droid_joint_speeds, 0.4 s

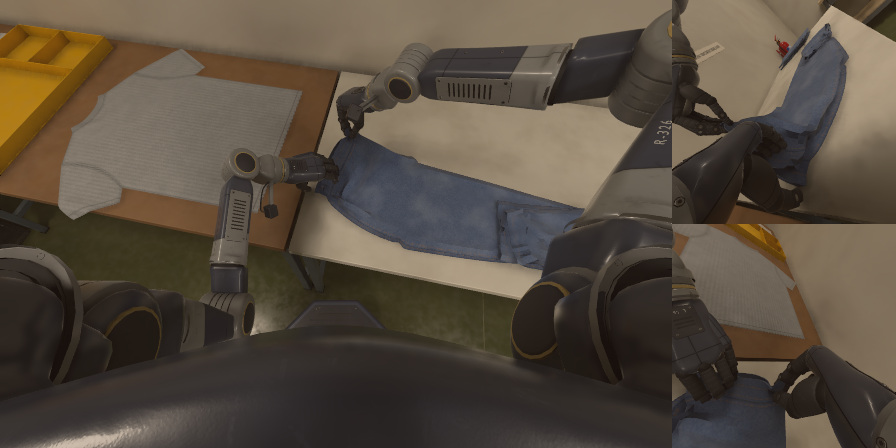R joints 26 98 -114 82 90 -32 18, 569 -36 964, 0 0 -100, 74 68 0, 0, tips 16 37 125, 22 52 126, 9 52 127, -12 47 122, -28 49 109. L joints 0 12 -1 88 51 -76 -81, 482 42 856, 27 -25 -93, -20 93 -31, 63, tips 15 -8 124, 21 -86 125, 4 -86 125, -12 -86 122, -27 -88 109. Torso joints 621. Base. Head 0 66. Camera 93 0 1458, 40 0 -91, 0 -100 0

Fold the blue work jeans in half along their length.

[0.00, 0.04, -0.03, 0.02, 0.04, 0.03, 0.00, 1.00, 0.000, 0.000, 0.000, 0.000, 0.000, 0.000, 0.000, 0.000, 0.000, 0.000, 0.000, 0.000, 0.000, 0.000, 0.000, 0.00, -0.01, 0.00, -0.03, 0.01, 0.03, -0.03, 0.34, 0.000, 0.000, 0.000, 0.000, 0.000, 0.000, 0.000, 0.000, 0.000, 0.000, 0.000, 0.000, 0.000, 0.000, 0.000, 0.000, 0.000, 0.000, 0.000, 0.00, 0.00]
